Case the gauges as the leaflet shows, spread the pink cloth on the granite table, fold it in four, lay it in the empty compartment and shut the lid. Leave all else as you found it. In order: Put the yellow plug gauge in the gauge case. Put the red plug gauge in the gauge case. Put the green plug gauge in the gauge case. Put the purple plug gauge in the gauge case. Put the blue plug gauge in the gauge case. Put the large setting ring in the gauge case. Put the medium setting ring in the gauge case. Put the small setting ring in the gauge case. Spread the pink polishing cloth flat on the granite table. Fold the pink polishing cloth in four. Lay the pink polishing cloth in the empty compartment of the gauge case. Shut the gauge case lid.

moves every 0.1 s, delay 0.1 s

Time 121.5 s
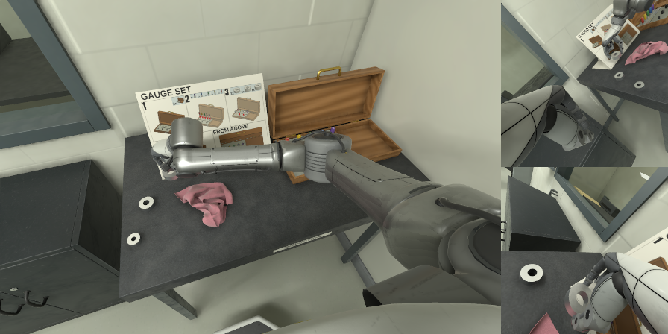C551 R438650370496600503416495553034t512512634i517577635m507548568r489547560e549601339 L359623290501600504487504401000t517461635i517439636m507453580r489456571e355551177 E482550

R554499510t501528495e546494501
R553498510t501528495e545492500
R553498510t501528495e544490498
R553498511t501528495e544488496
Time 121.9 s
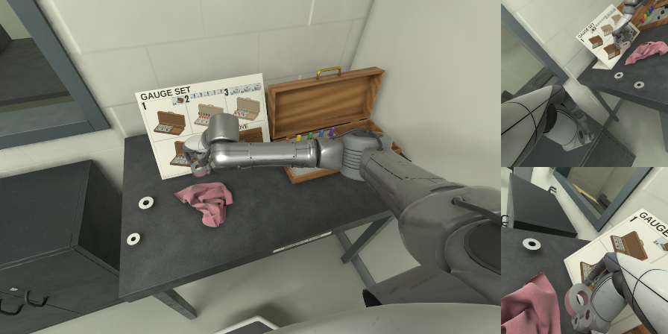C551 R460650375496600503415496553034t512512634i517577635m507548568r489547560e570599339 L359622289501600504487504401000t517461635i517439636m507453580r489456571e355551177 E482550

R553498511t501528495e543486494
R554499510t501528495e542485492
R553498510t501528495e540483491
R553499510t501528495e538482490
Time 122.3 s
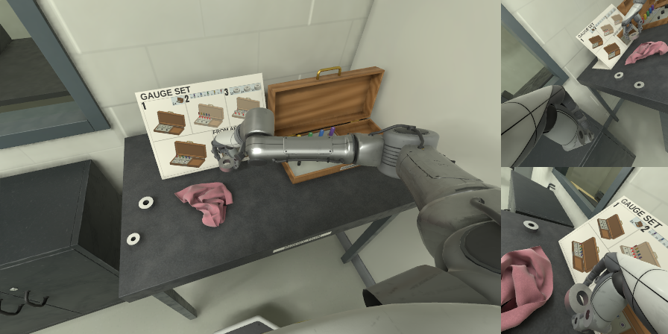C551 R483650379497600503415496553034t512512634i517577635m507548568r489547560e590594335 L359623289501600504487504401000t517461635i517439636m507453580r489456571e355551177 E482550

R553499510t501528495e536480489
R553499510t501528495e534478489
R552498510t501528495
R552499510t501528495
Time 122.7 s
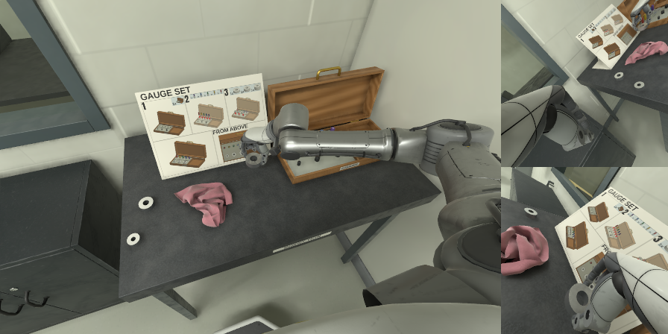C551 R506650384497600503415496553034t512512634i517577635m507548568r489547560e607585330 L358623290501600504487504401000t517461635i517439636m507453580r489456571e354551177 E482550

R552498510t501528495
R552498510t501528495
R552499510t501528495
R553499509t501528495
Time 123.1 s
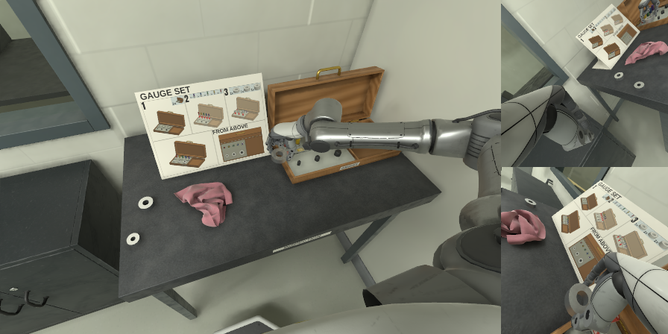C551 R528650388497600503415496553034t512512634i517577635m507548568r489547560e619575324 L358622290501600504487504401000t517461635i517439636m507453580r489456571e354551177 E482550

R553499509t501528495
R552498509t501528495
R551498510t501528495
R551498510t501528495
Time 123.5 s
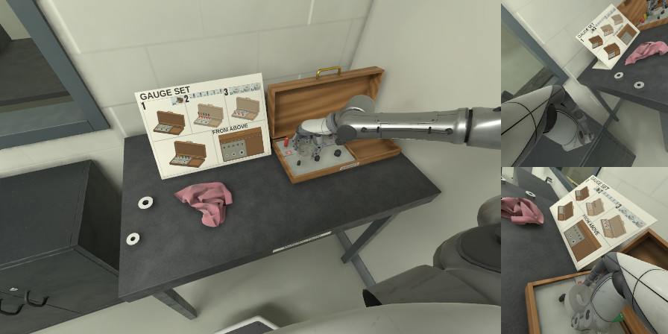C551 R551650393496600503415496553034t512512634i517577635m507548568r489547560e627564318 L358622290501600504487504401000t517461635i517439636m507453580r489456571e354551177 E482550

R551498510t500528495
R551499509t500528495
R547500508t500528495
R534505506t500528495e500505499
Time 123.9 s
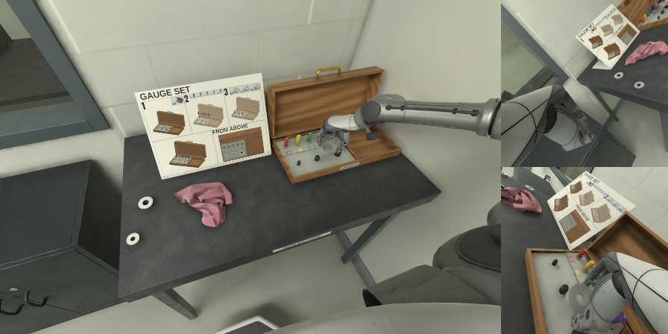C551 R574650397496600503415496553034t512512634i517577635m507548568r489547560e631561314 L358622290501600504487504401000t517461635i517439636m507453580r489456571e354551177 E482550

R519510503t500528495e497507503
R508507501t500528495
Rt500528495
Rt500528495
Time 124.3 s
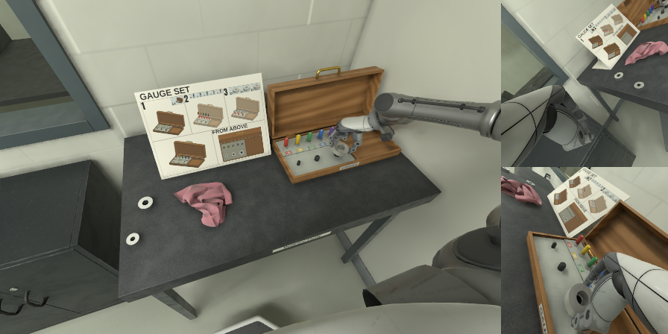C551 R584654399496600502415496553034t512512634i517577635m507548568r489547560e630563313 L358622290501600504487504401000t517461635i517439636m507453580r489456571e354551177 E482550

Rt500528495
Rt500528495
Rt500528495
R499499499t500528495
